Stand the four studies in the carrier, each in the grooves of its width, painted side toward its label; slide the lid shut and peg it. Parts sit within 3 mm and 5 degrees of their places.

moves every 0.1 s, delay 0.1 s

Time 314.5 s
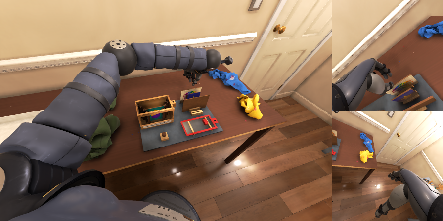C549 R642544266500600500536500593096t515488623i521606624m504606625r487607622l472604602e629551187 L536600389498600509524510403014t515467624i524439626m506438625r490459566l479461560e466543337 E521549

L500522500
L500522500t500496500i500505500m500504500
L500518499t500495500i500506500
L500513499t500495500i500507499m500505500
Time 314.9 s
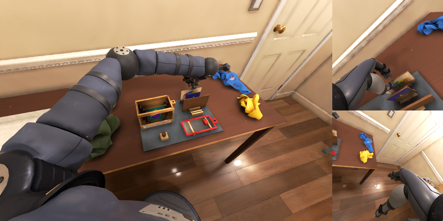C549 R642544266500600500536500593096t515488623i521606624m504606625r487607622l472604602e629551187 L536608389497600509524510403012t515467624i524440626m506439625r490459566l479461560e466547337 E521549

Lt500495500i500507499m500505500
L500502500t500495500i500505500m500505500
Lt500501500i499500500m500505500
Lt501496499i499503499m500500499
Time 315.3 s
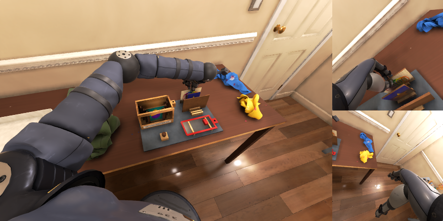C549 R642544266500600500536500593096t515488623i521606624m504606625r487607622l472604602e630551187 L536612389498600509524510403001t515462625i524446626m506446626r490459566l479461560e467549338 E521549

Lt501491497i499504498m500501498r500500499l500499499
Lt501486496i499506498m500503498r500500497l501500497
L499498500t501487495i499507497l501500497
L499490500t501488496m500505498r500500497l501500497
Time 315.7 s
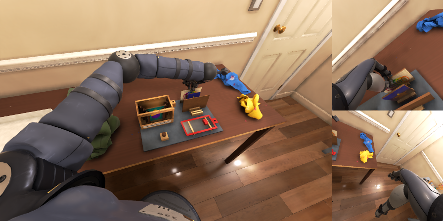C549 R642544266500600500536500593096t515488623i521606624m504606625r487607622l472604602e629551187 L536612388497600509524510403000t515461625i524446626m506446625r490459564l479461558e466549338 E521549

L500478500i498508497r500500497l501500497
L500465500r500500497e499479499
L500455500r500500497l500500498e498474498
L499449499e497473497
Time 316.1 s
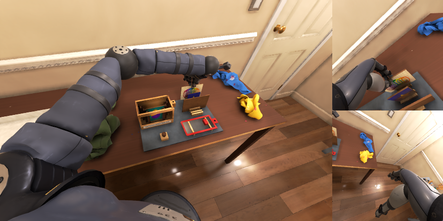C549 R642544266500600500536500593096t515488623i521606624m504606625r487607622l472604602e629551187 L536601389498600510524510403000t515461625i524447625m507446625r490460560l480461554e465541337 E521549

L496450497i498506498r500499497l500499498
L483459490
L469471482
L459486476t502488496r499499499l500499499
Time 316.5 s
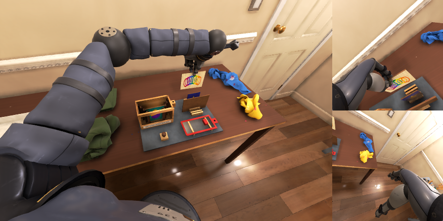C549 R642544266500600500536500593096t515488623i521606624m504606625r487607622l472604602e629551187 L533583386498600510524510403000t515461625i524447626m507446625r491459558l479460552e461533337 E521549

L455497473e453491499
L454501472
L455502471r500499499l500499499
L455502471
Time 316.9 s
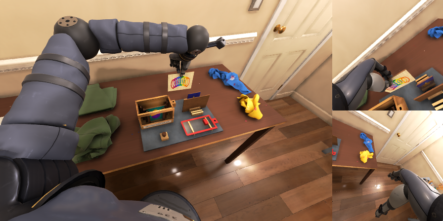C549 R642544266500600500536500593096t515488623i521606624m504606625r487607622l472604602e630551187 L512579374498599510524510403000t515461625i524447626m507446625r490458557l479459551e435529336 E521549

L454502471
L455501472e456501487
L458501474e460500485
L467502480e469503487
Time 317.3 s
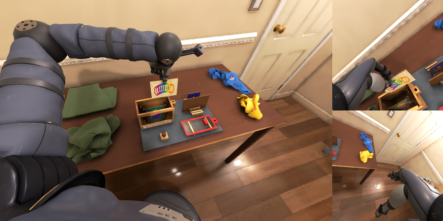C549 R642544266500600500536500593096t515488623i521606624m504606625r487607622l472604602e630551187 L492579362498599510524510403000t515461625i524447626m507446625r490457556l478458551e416530330 E521549

L477502486e478503490
L489501493
L497500498
L500500500500500501500
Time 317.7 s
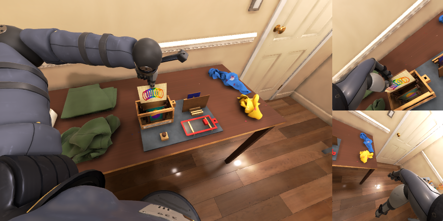C549 R642544266500600500536500593096t515488623i521606624m504606625r487607622l472604602e630551187 L484580357498600510524510403000t515461625i524447626m507446625r490457556l478458551e410531328 E521549

hold
hold
L500503500499498500500
L500507500499496499500
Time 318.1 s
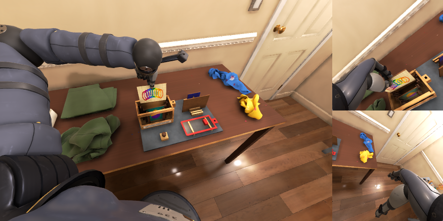C549 R642544266500600500536500593096t515488623i521606624m504606625r487607622l472604602e630551187 L484580357497599510524510403000t515461625i524447626m507446625r490457556l478458551e410531328 E521549

L500508500499496499500
L500507501499496500500
L500504500
L500501500500499500500
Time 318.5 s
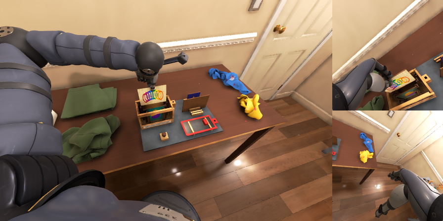C549 R642544266500600500536500593096t515488623i521606624m504606625r487607622l472604602e629551187 L484583357497600508529509405000t515461625i524447626m507446625r490457556l478458551e411532329 E521549

L500500500
hold
L500501500
L500504500
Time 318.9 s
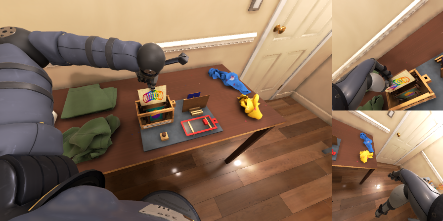C549 R642544266500600500536500593096t515488623i521606624m504606625r487607622l472604602e629551187 L484583357497600508530509405000t515461625i524447626m507446625r490457556l478458551e412532329 E521549

L500508499
L500509499
L500509500
hold
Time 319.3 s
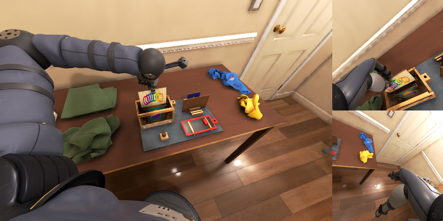C549 R642544266500600500536500593096t515488623i521606624m504606625r487607622l472604602e629551187 L484587357497600508530509405000t515461625i524447626m507446625r490457556l478458551e412533330 E521549

hold
L500500500
hold
L500502500
L500509500
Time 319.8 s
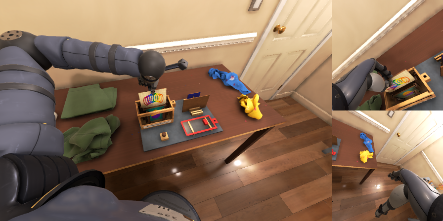C549 R642544266500600500536500593096t515488623i521606624m504606625r487607622l472604602e629551187 L484588357497600508530509405000t515461625i524447626m507446625r490457556l478458551e412534330 E521549

L499519500499500499500
L499529501495500498500e497511501
L499533502492500497500e498514501
L499531502492500497500e495512500
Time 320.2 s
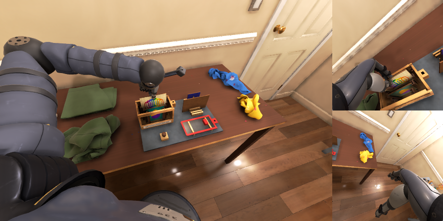C549 R642544266500600500536500593096t515488623i521606624m504606625r487607622l472604602e629551187 L484599357499600501530501405000t515461625i524447626m507446625r490457556l478458551e411539331 E521549

L499525501493500497500t502491497i499505498m499504498
L499514500t501497499i500501499m500501499
L500505500t500501500i500499500m500499500
Lt500502500i500498500m500498500
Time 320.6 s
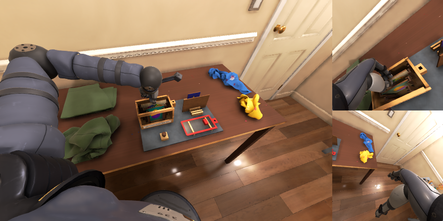C549 R642544266500600500536500593096t515488623i521606624m504606625r487607622l472604602e630551187 L483606357502600495530495405002t515463625i524446626m506445625r490457556l478458551e411542330 E521549

Lt500503500i500497500m500496500
Lt500504500i500496500m500495500
Li500494500r500500503l500502504
Li500496500r500501504l500501503
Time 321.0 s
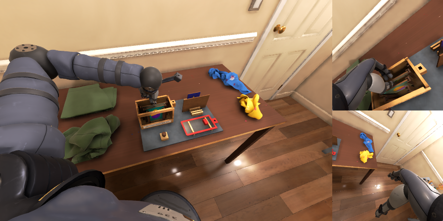C549 R642544266500600500536500593096t515488623i521606624m504606625r487607622l472604602e630551187 L484606357502600495530495405010t514467625i524442626m506442624r490457557l478459552e411542331 E521549

L500500500m500497501r500502507l501502505
L500499500m500497502l500501503
L500490500m500496502r500499503
L502481501m500497501r500500502l500500502
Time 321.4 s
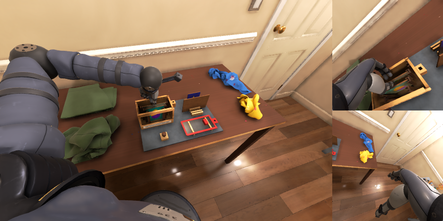C549 R642544266500600500536500593096t515488623i521606624m504606625r487607622l472604602e630551187 L484606357502600495530495405012t515467625i524440626m506440626r490459563l478461556e411542331 E521549

L515480506501501501500m500500499r500500502
L530485513502501501500m500501499l501500502
L542493518503501501500r500501501
L547499520503501501500l500500501e548496515
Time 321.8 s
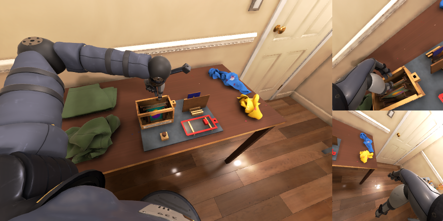C549 R642544266500600500536500593096t515488623i521606624m504606625r487607622l472604602e630551187 L493598361501600497530497404013t515467625i524440626m506439625r490459565l479461558e417539333 E521549

L548502520504501501500l500500501e549496512
L548502520504502501500
L548503520504502501500
L548502520504501501500
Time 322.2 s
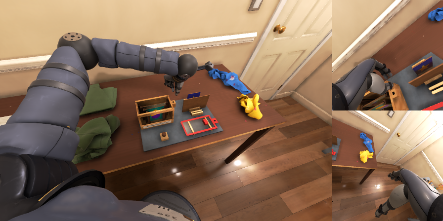C549 R642544266500600500536500593096t515488623i521606624m504606625r487607622l472604602e630551187 L517599371499600503527503404013t515467625i524440626m506439625r490460566l479461559e444538339 E521549

L547503520504501501500
L544502518505502501500i500499500
L534501514e534502495
L523501510503501500500
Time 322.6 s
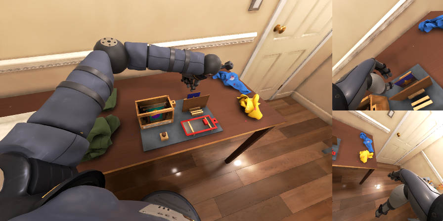C549 R642544266500600500536500593096t515488623i521606624m504606625r487607622l472604602e629551187 L535600378497600508525508404013t515467625i524439626m506439625r490460566l479461559e463541337 E521549

L511500506
hold
hold
hold
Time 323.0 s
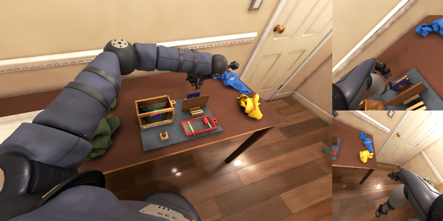C549 R642544266500600500536500593096t515488623i521606624m504606625r487607622l472604602e629551187 L538600380497599509525510404013t515467625i524439626m506439625r490460566l479461559e467541337 E521549

L500507500
L500516500
L500521500500501500500
L499522500t500494500i500505500m500504500
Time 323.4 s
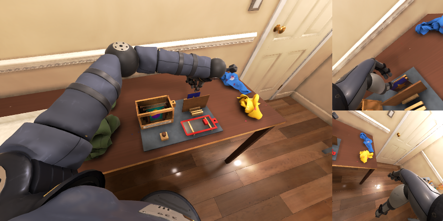C549 R642544266500600500536500593096t515488623i521606624m504606625r487607622l472604602e629551187 L538606380497599510524510403013t515467625i524439626m506439625r490460566l479461559e467544337 E521549

L499518499i500506500m500505500
L500513499t500493500i500506500m500505500
L500507500t500494500i500506500m500505500
Lt500498500i500503500m500505500
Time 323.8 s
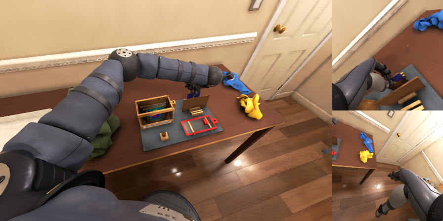C549 R642544266500600500536500593096t515488623i521606624m504606625r487607622l472604602e629551187 L538612380497599510524510403002t515461625i524444626m506444626r490460566l479461559e467548337 E521549

Lt501496499i499503499m500501500
Lt501491496i499504498m500502498r500500499l500500499
Lt501486495i498506497m500503497r500500497l501500497
L500500500t501486495i498507497m499505497
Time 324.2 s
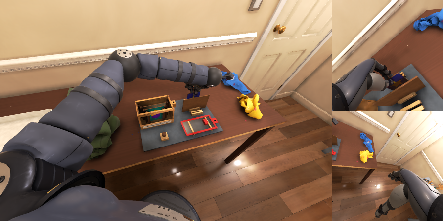C549 R642544266500600500536500593096t515488623i521606624m504606625r487607622l472604602e629551187 L538612380497599510524510403000t515460625i524445626m507445625r490460565l478461559e467548337 E521549

L500498500r500500497l501499497
L500489500r500500497
L500478500r500500497l500500498e498484499
L500465500r500500497l500500498
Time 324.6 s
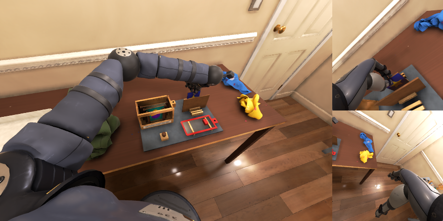C549 R642544266500600500536500593096t515488623i521606624m504606625r487607622l472604602e629551187 L538607380497599510524510403000t514460625i524445626m506445625r490460561l479460555e467545337 E521549

L500455499
L499449499r500499497l500499498
L496449497e493472496
L483459490
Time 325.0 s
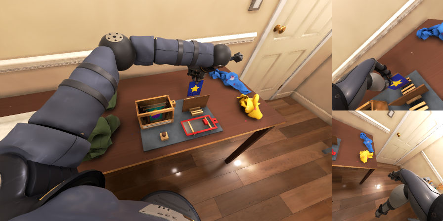C549 R642544266500600500536500593096t515488623i521606624m504606625r487607622l472604602e629551187 L537586379497599510524510403000t514460625i524445626m506445625r490459558l479459552e465534336 E521549

L469472481r499499499l500499499
L460486475
L456496472
L455501471r500498499l500500499e454495498
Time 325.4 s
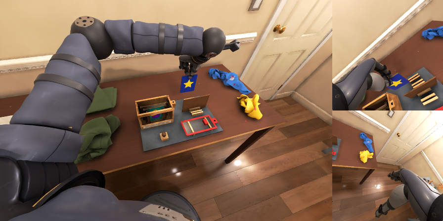C549 R642544266500600500536500593096t515488623i521606624m504606625r487607622l472604602e630551187 L522579369497599510524510403000t514460625i524445626m506445625r490459557l478458552e448529337 E521549

L455502471e455497496
L455502470e456499494
L455502470e456501492
L455502471e457501489
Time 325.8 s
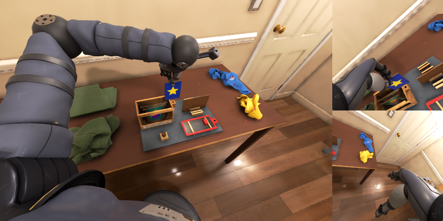C549 R642544266500600500536500593096t515488623i521606624m504606625r487607622l472604602e629551187 L504579358497599510524511403000t514460625i524445626m506445625r490457556l478458551e433528335 E521549

L458501473
L468501479
L478501485
L489501493
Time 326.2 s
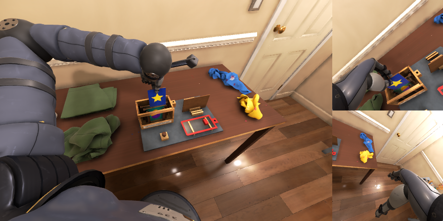C549 R642544266500600500536500593096t515488623i521606624m504606625r487607622l472604602e630551187 L487579347497599510524510403000t514460625i524445626m506445625r490457556l478458551e415529330 E521549

L497501498
hold
L500500500
L500500500
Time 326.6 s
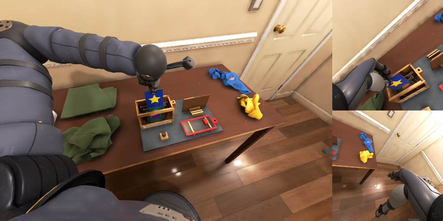C549 R642544266500600500536500593096t515488623i521606624m504606625r487607622l472604602e629551187 L486579347497599510524510403000t514460625i524445626m506445625r490457556l478458551e414529329 E521549

L500504500e500497500
L500507500499498500500e502496500
L500508499499497499500e503496500
L500508499499497499500e503496500
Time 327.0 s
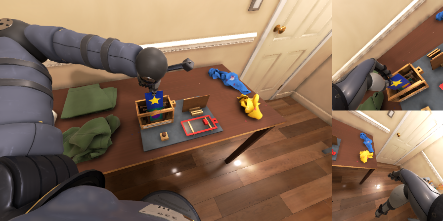C549 R642544266500600500536500593096t515488623i521606624m504606625r487607622l472604602e629551187 L486582347497600509526509404000t514460625i524445626m506445625r490457556l478458551e415528329 E521549

L500505500
hold
hold
hold
L500504500
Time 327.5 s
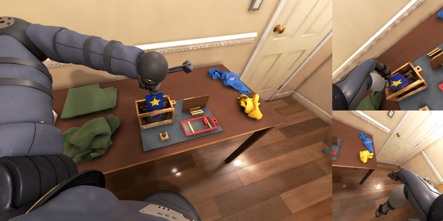C549 R642544266500600500536500593096t515488623i521606624m504606625r487607622l472604602e629551187 L486584347497600508528509404000t514460625i524445626m506445625r490457556l478458551e415528329 E521549

L500508500
L500510500500501500500
L500509500
hold
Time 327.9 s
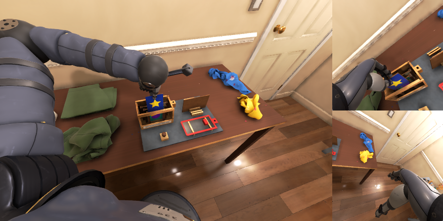C549 R642544266500600500536500593096t515488623i521606624m504606625r487607622l472604602e629551187 L486587347497600508527508404000t514460625i524445626m506445625r490457556l478458551e415530330 E521549

hold
hold
L500508500
L500517500499499500500
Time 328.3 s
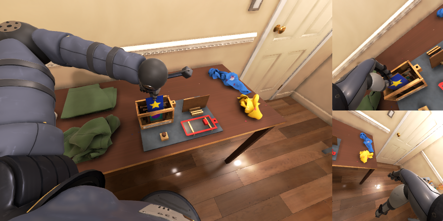C549 R642544266500600500536500593096t515488623i521606624m504606625r487607622l472604602e629551187 L486588347498600508527508404000t514460625i524445626m506445625r490457556l478458551e415530330 E521549

L499525500495499499500
L499529502492500498500e495513501
L499527502492500497500e494511500
L499520501493500497500t501491497i499505498m500504498
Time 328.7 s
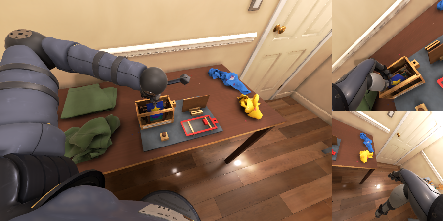C549 R642544266500600500536500593096t515488623i521606624m504606625r487607622l472604602e629551187 L486599347499600500528500404000t514460625i524445626m506445625r490457556l478458551e414536331 E521549

L500511500t500497499i500502499m500501499
L500505500499500500500t500501500i500499500m500499500
Lt500502500i500497500m500498500
Lt500503500i500496500m500497500
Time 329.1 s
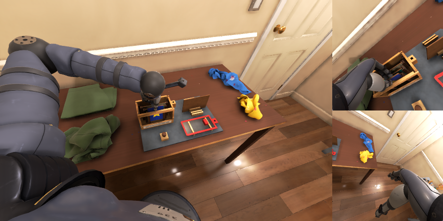C549 R642544266500600500536500593096t515488623i521606624m504606625r487607622l472604602e629551187 L486604347501600495527495404002t514462625i524444626m506444625r490457556l478458551e414538331 E521549

Lt500504500i500496500m500495500
Lt501505499i500497500r500502504l500501504
Lm500499500r500501503l500501503
Lt501502500r500502506l501502506
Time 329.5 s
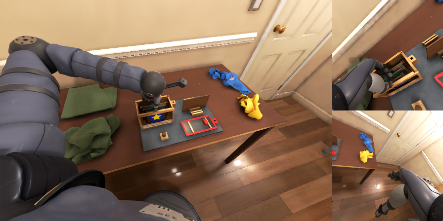C549 R642544266500600500536500593096t515488623i521606624m504606625r487607622l472604602e630551187 L486604347501600495527495404011t514466624i524440625m506439625r490458558l478459553e414538331 E521549

Lr500500504l501501503
Lr500500504l500500503
L500495500t500499500r500500502l500500502
L502486501r500500502l501501502
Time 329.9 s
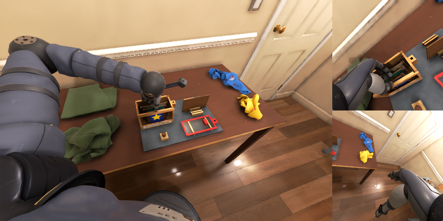C549 R642544266500600500536500593096t515488623i521606624m504606625r487607622l472604602e629551187 L486604347501600495527495404012t515467625i524440625m506440625r490459563l478460557e414537331 E521549

L511483505r500500502l501500501
L526489512502501501500l501500501
L539496517503501501500m500499500r500501501l500500501
L546501520503501501500t500501500e547496513
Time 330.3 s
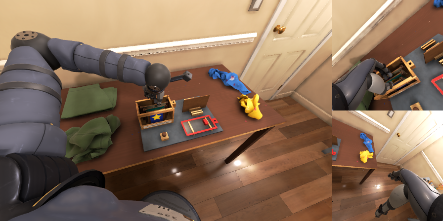C549 R642544266500600500536500593096t515488623i521606624m504606625r487607622l472604602e630551187 L494598351500600497527497404012t515467624i524440625m506440625r490459565l479461559e424535335 E521549

L547502521504501501500e549496510
L546501521504501501500
L545502520504501500500i500499500
L545502521504501500500
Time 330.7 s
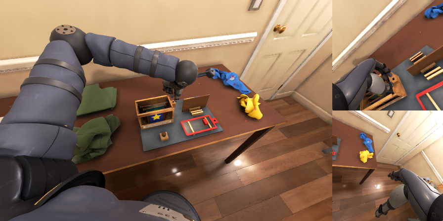C549 R642544266500600500536500593096t515488623i521606624m504606625r487607622l472604602e629551187 L515598360498600502526502403013t515468624i524440625m506439625r490460566l479461560e445534338 E521549

L545502521504501501500
L544502520504501501500
L538502517504501500500e539503495
L528501513
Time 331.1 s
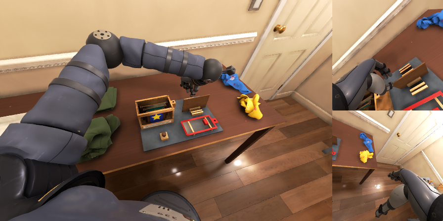C549 R642544266500600500536500593096t515488623i521606624m504606625r487607622l472604602e629551187 L534599368497600507524507403013t515467624i524439625m506439625r490460566l479461560e464537337 E521549

L516500508502500500500
L506501503
hold
L500500500
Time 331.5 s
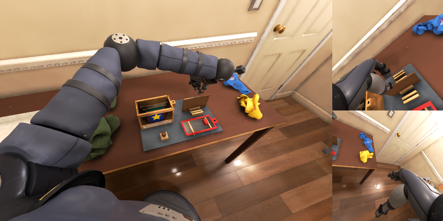C549 R642544266500600500536500593096t515488623i521606624m504606625r487607622l472604602e629551187 L540600371497600509524509403014t515467624i524439625m506439625r490460566l479461560e469538336 E521549

hold
L500503500
L499511500
L499518500
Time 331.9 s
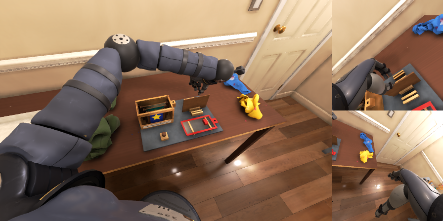C549 R642544266500600500536500593096t515488623i521606624m504606625r487607622l472604602e629551187 L541601371497600509524510403014t515467624i524439625m506439625r490460566l479461560e469538336 E521549

L499521499
L500521499t500495500i500505500m500504500
L500517500
L500511500t500495500i500506500m500504500
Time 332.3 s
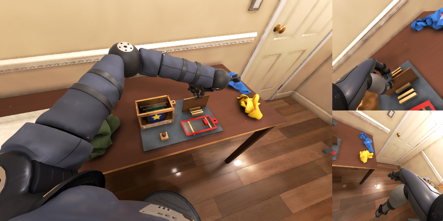C549 R642544266500600500536500593096t515488623i521606624m504606625r487607622l472604602e629551187 L540610371497600509524510403009t515465625i524441626m506441625r490460566l479461560e469543336 E521549

Lt500495500i500506500m500504500
Lt500495500i500506500m500504500
Lt500500499i500501499m500504500
Lt500498499i499502499m501500500
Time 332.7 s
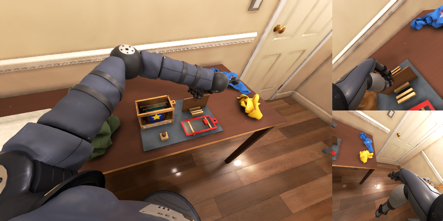C549 R642544266500600500536500593096t515488623i521606624m504606625r487607622l472604602e630551187 L541612371497600509524510403001t515462625i525446626m506446625r490460566l479461560e470544336 E521549

Lt501492497i499505498m500501499l500500499
Lt501487496i499507498m500502498r500500497l501500498
L499495500t501485496i498508498m499505498l501500497
L499486500r500500497
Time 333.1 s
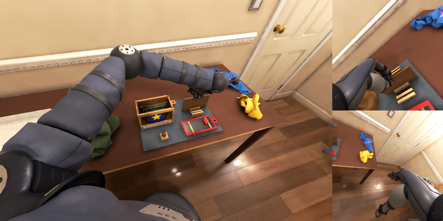C549 R642544266500600500536500593096t515488623i521606624m504606625r487607622l472604602e629551187 L540611371497600509524510403000t515461624i525446626m506446625r490460564l479461558e470544336 E521549

L500473500i497508497m500505498r500500497l501500497e497484499
L500461499r500500497e497475497
L500452499m500505497r500500497l500500498
L499448499500501500500r500500497l500500498
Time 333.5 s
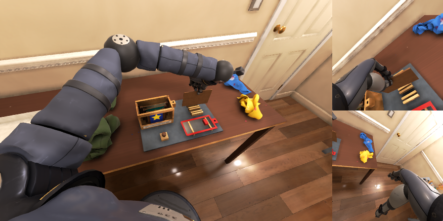C549 R642544266500600500536500593096t515488623i521606624m504606625r487607622l472604602e630551187 L540595371497600509524510403000t514461625i524447626m506445625r490460560l479461555e468535335 E521549

L496452499500506500500
L489464498500516500500t502487495r500499498l500499498e471479500
L483477497500525500500e456486503
L479490497500530500500e447497504
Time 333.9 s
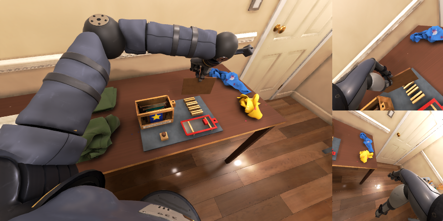C549 R642544266500600500536500593096t515488623i521606624m504606625r487607622l472604602e629551187 L536579370499599510502510401000t514461625i524447626m506445625r490459558l479460552e456527336 E521549

L478499497500533500500r499499499l500499499e444504502
L478501496500534500500e444508499
L478500496500533500500e447511496
L478500496500533500500r500498499l500499499e451512493
